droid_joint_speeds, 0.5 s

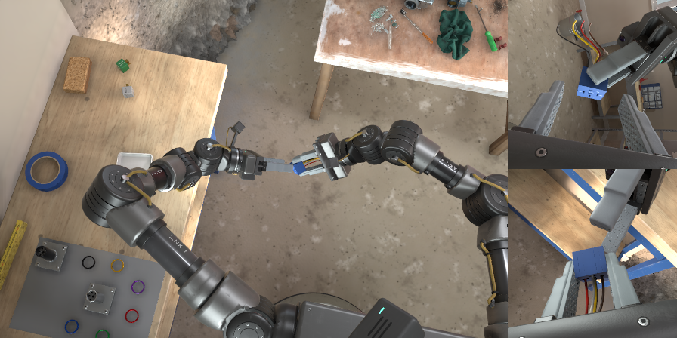R joints 82 -4 -84 72 -49 16 -161, 498 221 125, -20 75 -63, 58 61 54, 29. L joints -66 119 22 109 23 35 -45, 487 265 132, 20 -93 -30, -41 -36 84, 60. Torso joints 711. Camera 34 254 1423, 31 6 -95, 21 -98 0

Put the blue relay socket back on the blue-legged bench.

[0.00, 0.00, 0.00, 0.00, 0.00, 0.00, 0.00, 1.00, 0.00, 0.35, -0.34, 0.00, 0.51, -0.19, 0.13, 0.46, -0.001]
